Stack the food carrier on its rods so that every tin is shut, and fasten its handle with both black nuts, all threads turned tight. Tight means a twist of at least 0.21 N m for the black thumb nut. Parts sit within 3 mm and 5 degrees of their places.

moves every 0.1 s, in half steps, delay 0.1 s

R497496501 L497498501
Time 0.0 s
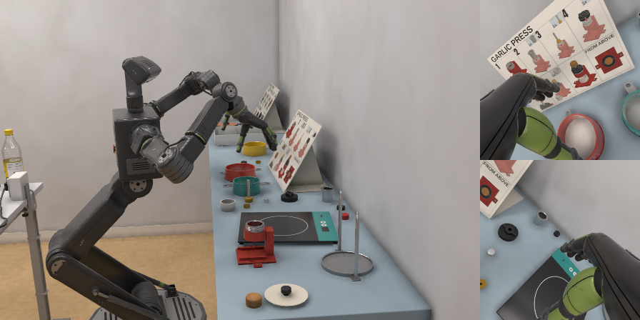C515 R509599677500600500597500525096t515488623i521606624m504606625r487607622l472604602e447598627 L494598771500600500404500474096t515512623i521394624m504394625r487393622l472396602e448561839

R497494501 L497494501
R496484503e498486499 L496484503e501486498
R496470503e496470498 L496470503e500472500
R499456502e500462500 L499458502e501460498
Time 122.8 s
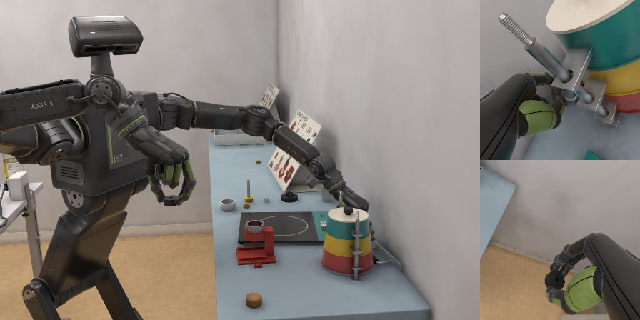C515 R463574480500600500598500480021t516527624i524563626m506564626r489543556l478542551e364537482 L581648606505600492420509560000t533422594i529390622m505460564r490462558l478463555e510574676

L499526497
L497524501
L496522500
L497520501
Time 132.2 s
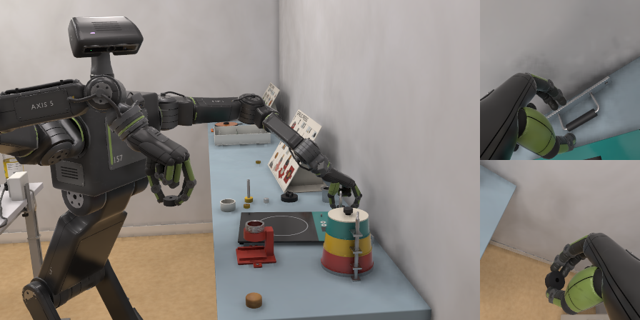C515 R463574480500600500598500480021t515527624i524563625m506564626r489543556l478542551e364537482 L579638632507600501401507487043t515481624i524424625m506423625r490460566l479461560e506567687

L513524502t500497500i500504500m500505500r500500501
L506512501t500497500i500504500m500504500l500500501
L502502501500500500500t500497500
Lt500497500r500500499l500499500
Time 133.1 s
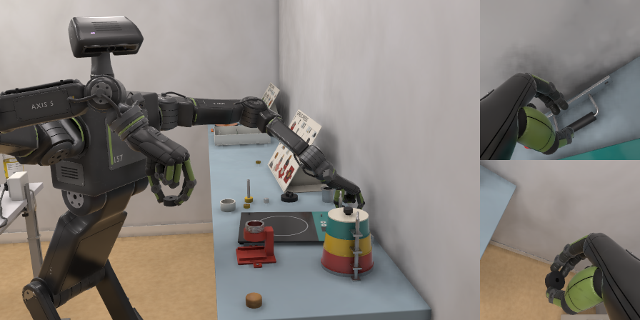C515 R463574480500600500598500480021t515527624i524563625m506564626r489543556l478542551e364537482 L582643633507600501401507487028t515475624i524432625m507432625r490460566l479461559e507569684

L497536501
L499540502
L500536500
L498530499
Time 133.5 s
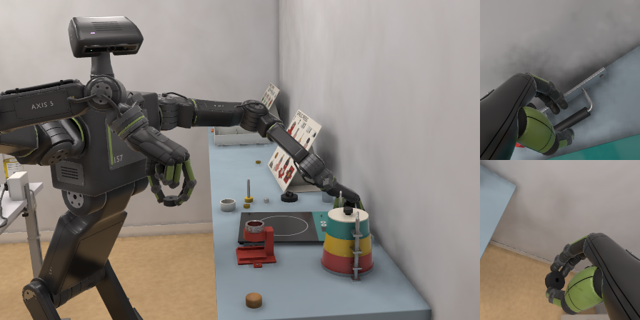C515 R463574480500600500598500480021t515527624i524563625m506564626r489543556l478542551e364537482 L582651633507600501401507487028t515475624i524432625m506431625r490460566l479461560e508572682

L497526501t500497500i500504500m500504500
L499516502t500496500i500501500m500502500r500500499
Lt500497500i500503500m500503500
Lt500496499
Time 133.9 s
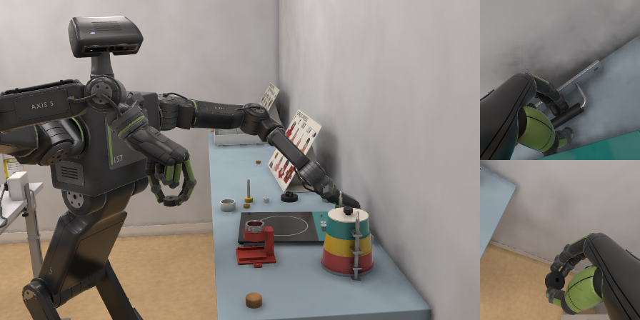C515 R463574480500600500598500480021t515527624i524563625m506564626r489543556l478542551e364537482 L582655633507600501401507487024t515473624i524434625m506434625r490460566l479461560e508574681

L499504502t501491498i499504499m500504499r500500498l501499498
Lt501487496i499506498m500506497r500500497l501500497
Lt501493498i499503499m500503498r500500497l501500497
Lt500494498i500503499m500503499r500500497l501500497
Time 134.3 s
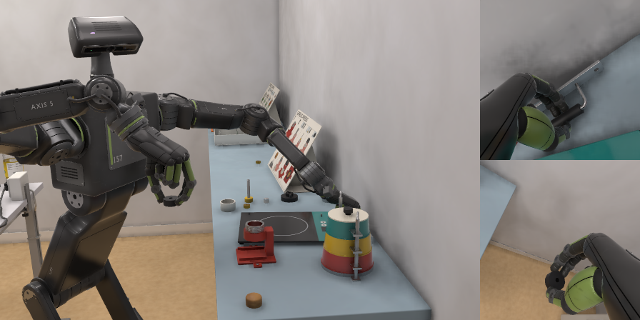C515 R463574480500600500598500480021t515527624i524563625m506564626r489543556l478542551e364537482 L582655633507600501401507487012t516465622i523437624m506437624r490460563l479461557e508574680

L497498501r500500497
Lt501493498i500504499m500504499r500500497l500500498
Lr500500497l500500498
Li499505499m499505499l500500498
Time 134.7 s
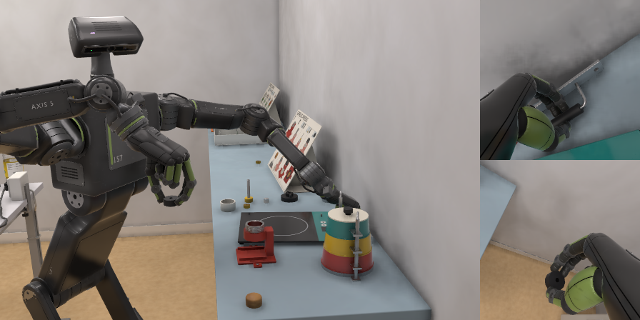C515 R463574480500600500598500480021t515527624i524563625m506564626r489543556l478542551e364537482 L582655633507600501401507487012t516464622i524437624m507437624r491460559l479461554e508574681

Lr500499498l500499498
hold
L497496501t501492498r499499498l500499499
L497492501
L500488500501500498500
L502482501500500496500i500505499m500505498r500498499l500499499
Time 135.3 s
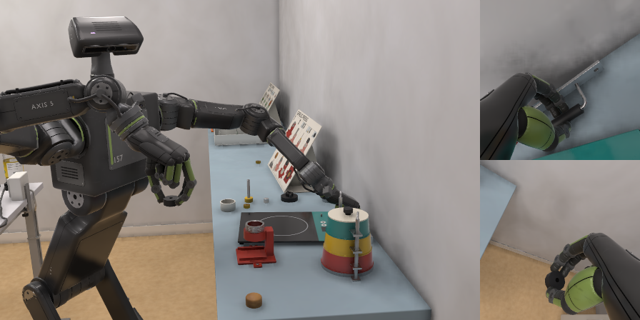C515 R463574480500600500598500480021t515527624i524563625m506564626r489543556l478542551e364537482 L582655633507600501401507487012t516464623i523438624m506438625r490459557l479460552e508574681

L502478501499500493500
Rt501521493i498490497 L502476501500500491500
L502474501501500489500t500491498i499505499
L502474501502500487500t500496499i499503500m500502500
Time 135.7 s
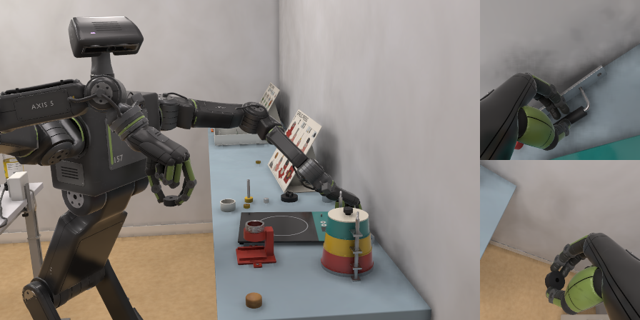C515 R463574480500600500598500480021t515527624i524563625m506564626r489543556l478542551e364537482 L583651633513599501402513487001t517458621i523442624m506442623r490457556l478459551e507573683

L500474500503502486500m500502500
L500472500501500485500t499506504i501500502m501500503r500502510l501502509
L497470501500500487500i501501502m501500503
L496476500501500489500t499504503i501502501m500502502
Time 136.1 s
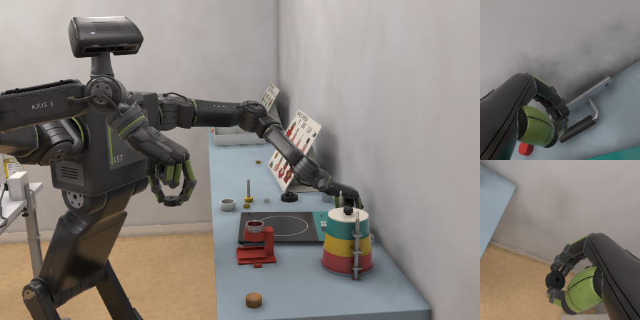C515 R463574480500600500598500480021t514528624i524563626m506564626r489543556l478542551e364537482 L584645633523597502404523487001t516459623i523443625m506443625r490459561l479460556e506572685

L496486500t500497501i500506500m500505500
L497494501499500497500t500495500m500506500
L499498502t500494499i499504499m500503499
Lt501489496i499506497m499505497r500500497l500500497
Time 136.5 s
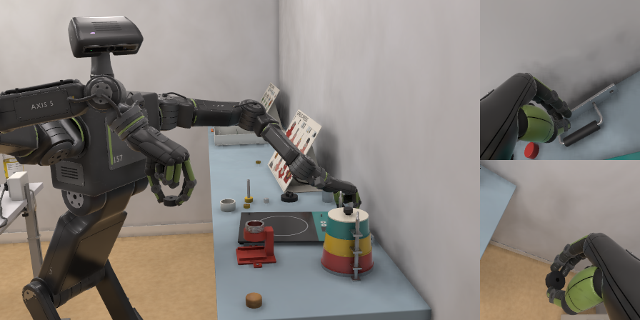C515 R463574480500600500598500480021t514528624i524563626m506564626r489543556l478542551e364537482 L584643633527596502404527488000t515459625i524448626m506447626r490459566l479461560e506572686

L497496501t501493497i499504498m500504498
L500500500499500502500t501496498i500503499m500502499r500500497
L508512502501500507500t500497499r500500497l500500498
L515526505500500513500l500499498
